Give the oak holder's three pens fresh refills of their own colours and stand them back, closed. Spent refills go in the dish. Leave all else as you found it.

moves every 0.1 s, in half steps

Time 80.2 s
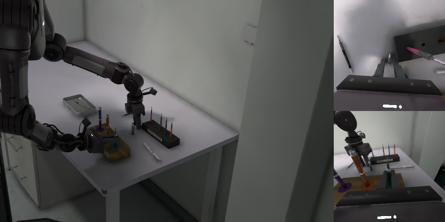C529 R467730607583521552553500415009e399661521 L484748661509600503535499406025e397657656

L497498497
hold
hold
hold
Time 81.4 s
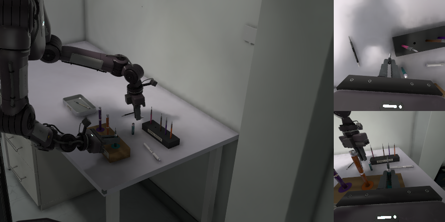C529 R467730607583521552553500415009e399661521 L484736661510599503535499406009e393658655

L498460499
L499470497
L498480499
L498490499
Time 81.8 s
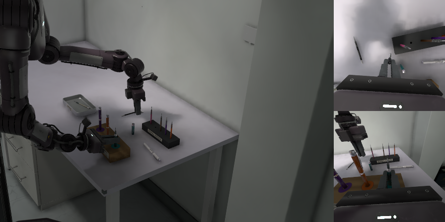C529 R467730607583521552553500415009e399661521 L483730661509600503535499406009e392658653

hold
hold
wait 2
L492500499499488502500
L484500498499474504500
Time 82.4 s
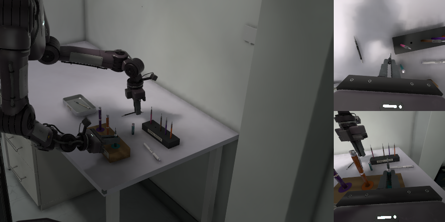C529 R467730607583521552553500415009e399661521 L483731661509600503539499408009e392659652

L474502495496454505500
L467504496495436507500
L463504497496424509500
L460504498501416509500
